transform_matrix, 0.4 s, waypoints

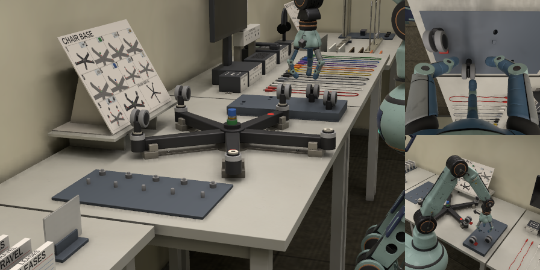R 339 -212 134, 0 2 -100, 87 -50 -1, 57, tips 0 -37 146, 31 18 146, -32 19 147. Base. Camera -111 2016 582, 34 -90 -28, -94 -34 -2
matrix: 0.495 0.869 0.001 0.339 0.869 -0.495 0.019 -0.212 0.017 -0.009 -1.000 0.134; gripper: 0.057; thumb: 0.000 -0.037 0.146; index: 0.031 0.018 0.146; middle: -0.032 0.019 0.147
base: 0.000 0.000 0.000

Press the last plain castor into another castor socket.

matrix: 0.495 0.869 0.000 0.328 0.869 -0.495 0.010 -0.262 0.008 -0.005 -1.000 0.113; middle: -0.031 0.018 0.147
